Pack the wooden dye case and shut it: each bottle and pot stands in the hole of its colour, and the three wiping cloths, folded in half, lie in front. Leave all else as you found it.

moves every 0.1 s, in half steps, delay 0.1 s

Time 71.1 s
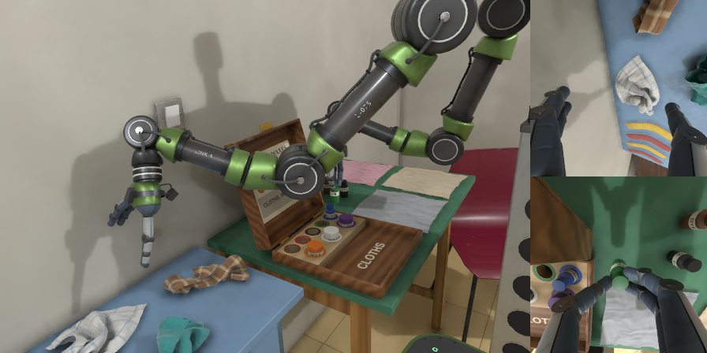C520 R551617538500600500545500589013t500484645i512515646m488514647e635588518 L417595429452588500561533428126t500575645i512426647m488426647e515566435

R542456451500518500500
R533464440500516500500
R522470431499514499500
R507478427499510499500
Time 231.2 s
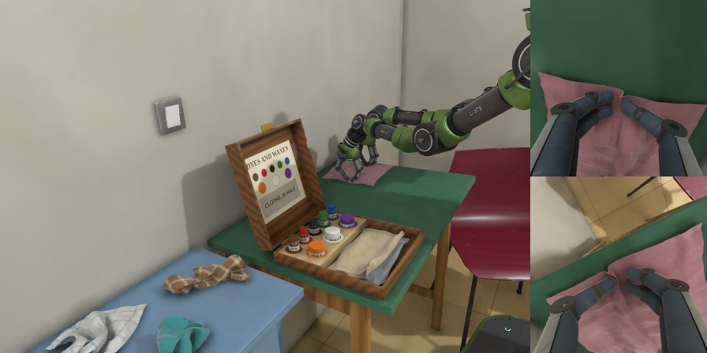C520 R606640647502600497552496415012t500487642i512517644m488515644e677578575 L577640605503600498415504552011t500513642i512485645m488485645e624579517

Rt500494502i500502501m500504501 Lt500508503i500495502m500495502
Rt500490503i500506502m500508502 Lt500512503i500492502m500491502
Rt500488503i500508502m500509502 Lt500514503i500490502m500490502
Rt500488503i500509502m500509502 Lt500514503i500489502m500489501
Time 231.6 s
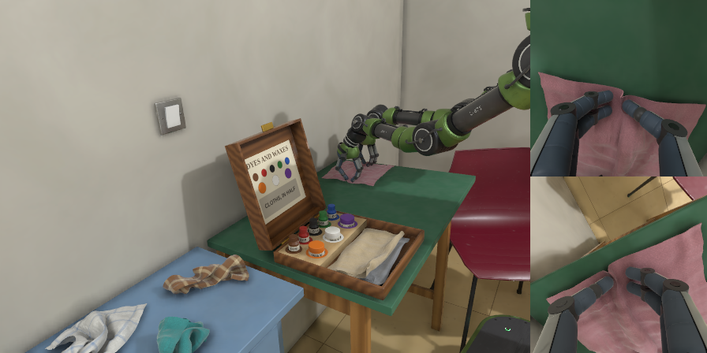C520 R605640647502600497552497415020t500482643i512519645m488520645e677577575 L577640605503600499415503552017t500516643i512482645m488481646e624579517

Rt500488503i500508502m500508502 Lt500515503i500490501m500490501
Rt500488502i500507501m500506501 Lt500515503i500491501m500492501
Rt500488502i500506501m500505501 Lt500516503i500492501m500494501
Rt500491503i500503501m500502501 Lt500512503i500495501
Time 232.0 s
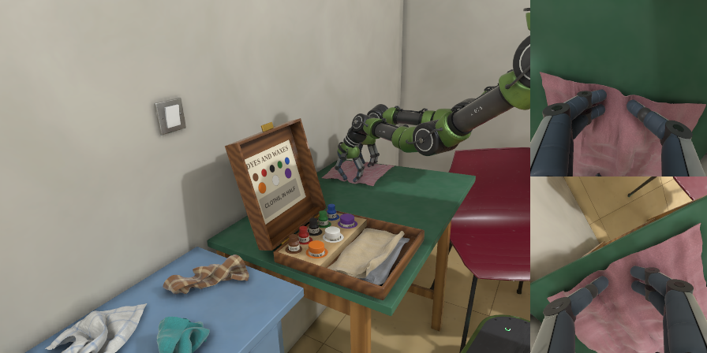C520 R606640647501600497552497415033t500476644i512526647m488526647e677578575 L577639605503600499415503552031t500521644i512473646m488473647e624579517

Rt500498501i500499500m500499500 Lt500500501i500503500m500503499
Rt500509498i500491498m500491498 Lt500491498i500510498m500510498
Rt500517494i500485495m500485495 Lt500484495i500516496m500516496
Rt500520493i500483495m500483495 Lt500482493i500518495m500516495
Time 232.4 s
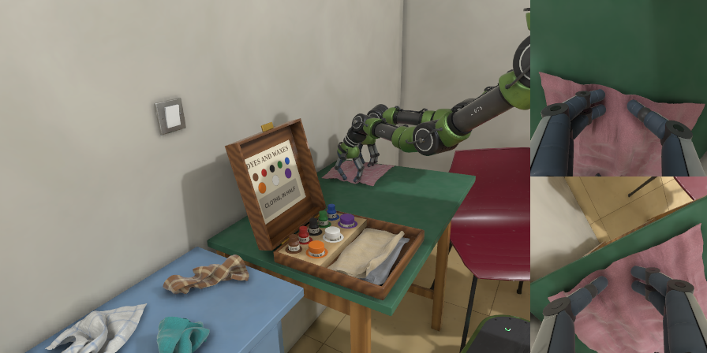C520 R605640648501600497552497415023t500481643i512521645m488521646e677577575 L576640605503600499415503552021t500517643i512478645m488480645e623579517

Rt500516494i500486496m500486496 Lt500485494i500515496
Rt500506498i500493499m500490498 Lt500495499i500512498m500505499
Rt500499502i500498501m500496500 Lt500502503i500506500m500499502
Rt500496504i500501502m500501502 Lt500506505i500502502m500497503
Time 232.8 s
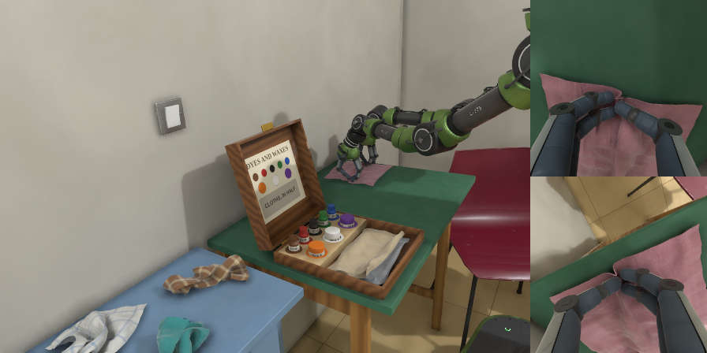C520 R606641647502600497552496415000t500494639i512510643m488509642e677578575 L577640605504600498415504552000t500504639i512485644m488490643e624579517

Rt500495504m500503502
Rt500494503i500503502m500504502 Lt500504503m500498502
Rt500492504i500505503m500506503 Lt500500501i500503500m500500501
Rt500490504i500506503m500507503 Lt500499500i500504500m500502500
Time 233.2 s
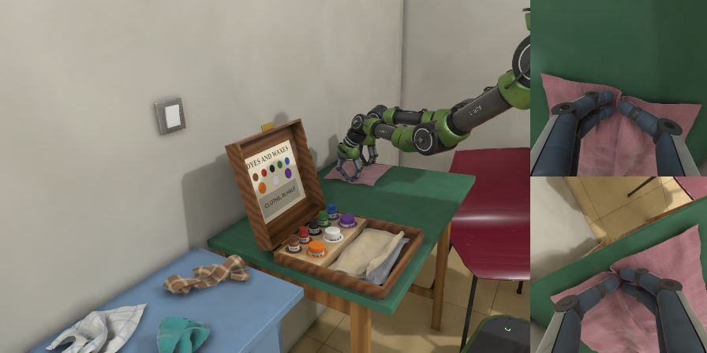C520 R605640647502600497552497415004t500490642i512511644m488511644e677577575 L577640605503600498415504552005t500508642i512485645m488488645e624579517

Rt500497504i500501503m500501503 Lt500495499i500507499m500505499
Rt500500503i500499502m500499502 Lt500489495i500513496m500510496
Rt500501502i500498501m500497501 Lt500487493i500515495m500511495
Rt500503501i500496500m500495500 Lt500489494i500515495m500510496
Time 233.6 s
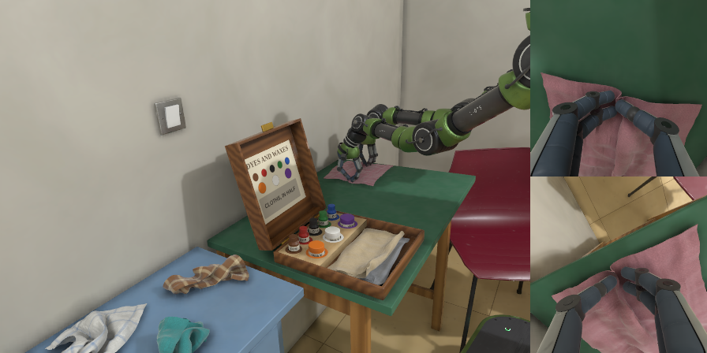C520 R605639647501600497552497415006t500489645i512512647m488513647e677577575 L577640605503600498415504552000t500503641i512489644m488492643e624578517

Rt500505500i500495500m500494500
Ri500495500m500498499
Rt500506500i500495500 Li500512496
Rt500506500i500494500
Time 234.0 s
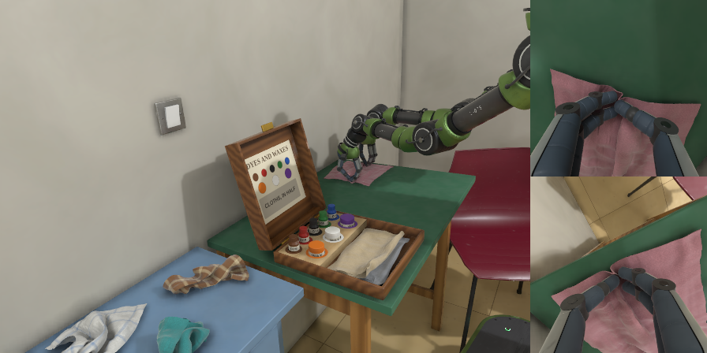C520 R605639647501600497552497415000t500493646i512509647m488511647e677577575 L577640605503600498415504552000t500503641i512490644m488493644e624579517

Ri500498500 Lt500490495
Rt500507496i500493497m500495498
Rt500515492i500486494m500488496
Rt500521487i500480491m500482493
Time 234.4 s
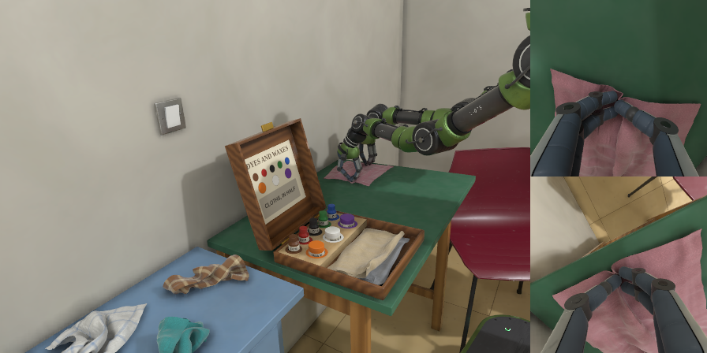C520 R605639647502600497552497415000t500496645i512509647m488508645e677577575 L577640605503600498415504552000t500503641i512490644m488493644e624578517

Ri500480491
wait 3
R503508497 L497506497
R503504497 L497502497
R503498497 L497498497501502501500
R503494497 L500492497t500490495i500512495m500509496
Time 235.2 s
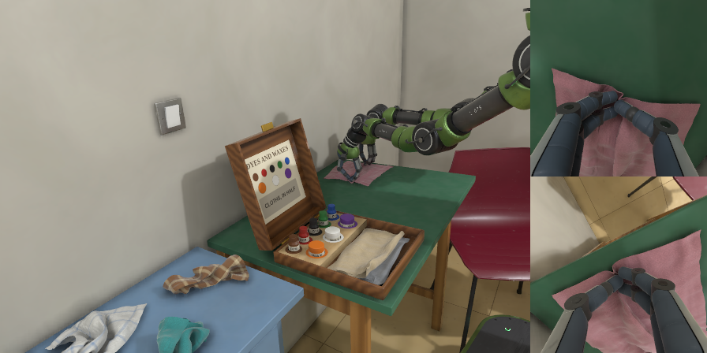C520 R605639647502600497552497415000t500498645i512508647m488505645e677578575 L577640605503600498415504552000t500503641i512490644m488493644e624579517

R504488496503500500500 L501488496
R504482496 L503484497501500501500t500490495i500511496
R503480494 L503480497m500508497
R501480496501500501500 L501480499501500504500t500491495
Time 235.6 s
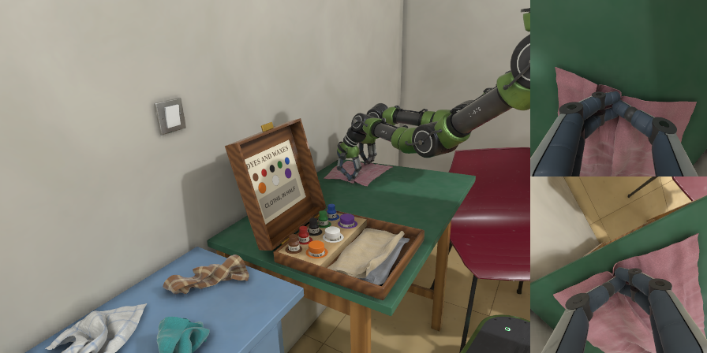C520 R606638647502600498552497415000t500501643i512504646m488505645e678579574 L577638605503600499415503552000t500500640i512495643m488495643e624580516

R501482496501500501500 L500482497m500509497
R501484496 L500484497t500491496i500509496
R500486497501500501500 L500484497501500501500
R500488497 L501488499t500490495
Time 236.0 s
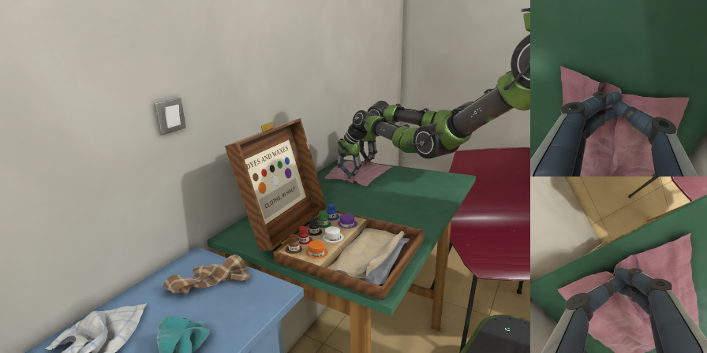C520 R606635647501600499552498415000t500501643i512504646m488505645e678580574 L577635605501600499415501552000t500500640i512495644m488495644e625581516

Li500509496m500509496
L501496499t500490495
R501496499 Li500510496
hold
Lt500489494
